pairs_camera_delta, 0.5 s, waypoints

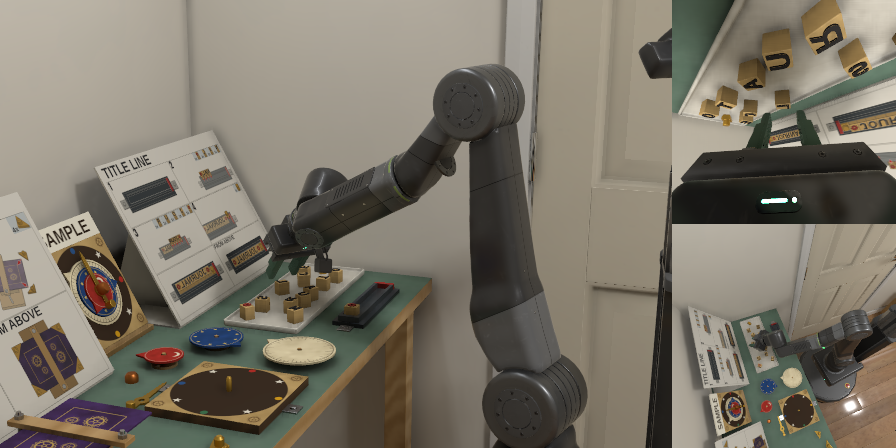R -97 83 1818, -34 58 74, -86 13 -50, 36. Base. Camera 584, 0 -97 -25

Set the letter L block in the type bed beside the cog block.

position x=+0 y=+19 z=+6 | base forward=+0 left=+0 turn_left=+0.0
